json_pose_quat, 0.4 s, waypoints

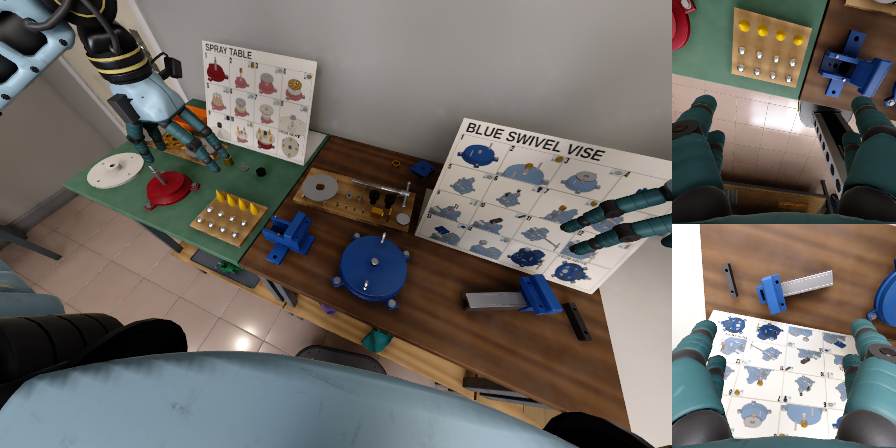R 347 -358 265, 0 0 -100, 0 100 0, 112, tips 19 -66 131, 19 66 131, -19 66 131, -19 -66 131. L 402 352 265, 0 0 -100, 0 -100 0, 112, tips 19 66 131, 19 -66 131, -19 -66 131, -19 66 131. Base. Camera 123 13 538, 55 11 -83, 19 -98 0
{"right": {"position": [0.347, -0.358, 0.265], "rotation": [0.000, -0.001, -1.000, 0.000], "gripper": 0.112, "thumb": [0.019, -0.066, 0.131], "index": [0.019, 0.066, 0.131], "middle": [-0.019, 0.066, 0.131], "ring": [-0.019, -0.066, 0.131]}, "left": {"position": [0.402, 0.352, 0.265], "rotation": [0.000, 1.000, -0.002, -0.001], "gripper": 0.112, "thumb": [0.019, 0.066, 0.131], "index": [0.019, -0.066, 0.131], "middle": [-0.019, -0.066, 0.131], "ring": [-0.019, 0.066, 0.131]}, "base": [0.000, 0.000, 0.000]}

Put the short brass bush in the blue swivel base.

{"right": {"position": [0.347, -0.358, 0.181]}, "left": {"position": [0.402, 0.352, 0.181]}}
